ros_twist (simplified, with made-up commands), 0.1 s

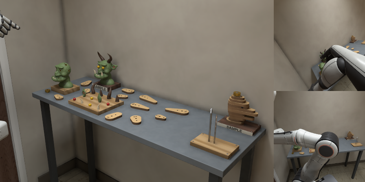R 491 109 1269, 81 20 -55, 32 -94 13, 97, tips 21 -16 175, 22 143 178, 9 62 106, -14 57 94, -31 56 85. Base. Camera -841 -1100 1513, 89 30 -35, 32 -95 -1

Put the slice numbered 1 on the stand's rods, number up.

twist: {linear: {x: 0.002, y: 0.012, z: -0.002}, angular: {x: 0.00, y: 0.00, z: 0.00}}
gripper: {position: 0.097}
thumb: {thumb_x: 0.000, thumb_y: 0.000, thumb_z: 0.000}
index: {index_x: 0.000, index_y: 0.000, index_z: 0.000}
middle: {middle_x: 0.000, middle_y: 0.000, middle_z: 0.000}
ring: {ring_x: 0.000, ring_y: 0.000, ring_z: 0.000}
little: {little_x: 0.000, little_y: 0.000, little_z: 0.000}
cmd_vel: {linear: {x: -0.090, y: -0.291}, angular: {z: 0.00}}
